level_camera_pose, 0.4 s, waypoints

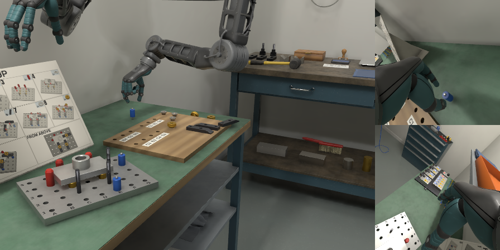R -317 101 850, 0 100 0, -38 0 -93, 96, tips 15 -12 123, 21 106 124, 4 106 125, -13 107 122. L -207 388 1454, 1 100 -1, 84 0 55, 20, tips 15 -23 125, 15 -71 125, 6 -44 74, -10 -40 66. Base. Camera 471, 0 32 95, 100 -1 0
R421525462500600500462500407096t500500500i500500500m500500500r500500500 L448597613501600499584500555020t500500500i500500500m500500500r500500500 B500500500

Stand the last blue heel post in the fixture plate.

L447603612500600499584500555019i500501501
